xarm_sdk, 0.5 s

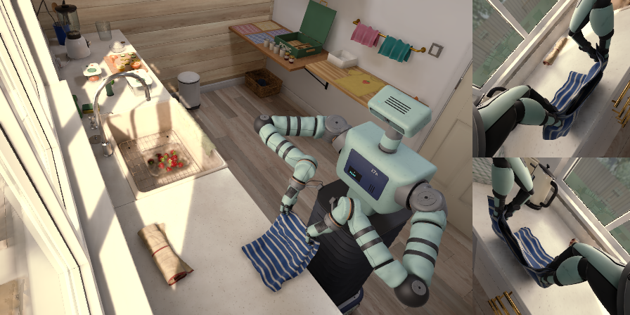R 377 -67 1078, -6 4 -100, 97 22 -5, 0, tips 12 33 106, 18 43 106, 5 43 106. L 376 77 1077, -6 -4 -100, -98 20 5, 0, tips 12 -32 106, 19 -42 106, 1 -41 106. Base. Camera 985 482 2063, -40 -63 -67, -87 49 6
right.set_servo_cartesian([377.2, -67.3, 1077.6, -177.4, -3.2, 102.7])
right.set_gripper_position(0)
right.move_thumb(12.4, 33.2, 105.8)
right.move_index(17.6, 43.1, 105.8)
right.move_middle(4.8, 43.4, 106.0)
left.set_servo_cartesian([375.9, 76.6, 1076.8, 177.2, -3.1, -101.2])
left.set_gripper_position(0)
left.move_thumb(11.7, -31.6, 106.3)
left.move_index(18.7, -42.2, 105.6)
left.move_middle(1.3, -41.4, 106.3)
base.move(0.0, 0.0, 0.0)

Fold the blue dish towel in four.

right.set_servo_cartesian([371.0, -68.1, 1094.4, -173.5, -3.2, 101.5])
right.move_thumb(15.3, 59.2, 94.9)
right.move_index(16.0, 25.8, 98.4)
right.move_middle(3.9, 35.7, 101.8)
left.set_servo_cartesian([369.0, 78.1, 1093.9, 173.5, -3.4, -99.9])
left.move_thumb(15.5, -61.8, 94.5)
left.move_index(15.9, -25.4, 97.4)
left.move_middle(3.8, -32.3, 101.5)
